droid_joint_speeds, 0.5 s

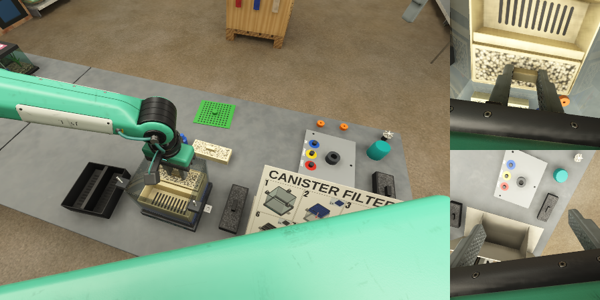R joints -3 124 16 103 126 -93 20, 457 -472 465, 0 0 -100, 0 -100 0, 110. L joints 98 26 -113 123 -94 70 68, 416 61 122, -1 1 -100, 48 88 0, 31. Torso joints 656. Base. Camera 124 -16 635, 55 -11 -83, -19 -98 0

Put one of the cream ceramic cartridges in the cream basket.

[0.00, 0.00, 0.00, 0.00, 0.00, 0.00, 0.00, 0.00, -0.07, -0.02, -0.05, -0.03, -0.10, -0.04, 0.02, 0.80, 0.000, 0.000, 0.000, 0.000]
